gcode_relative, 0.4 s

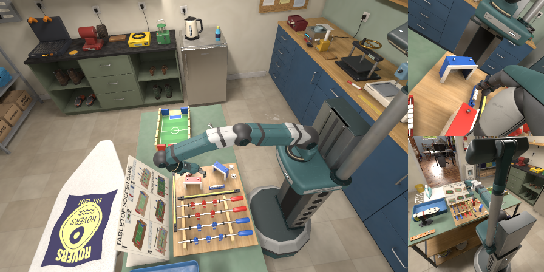R 614 14 131, -3 -16 -99, -99 15 0, 96, tips 15 -12 123, 21 106 124, 4 106 125. Base. Camera 585 600 1053, -5 -67 -74, -99 12 -4

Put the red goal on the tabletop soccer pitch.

G91 G1 X2.0 Y-0.9 Z-32.1
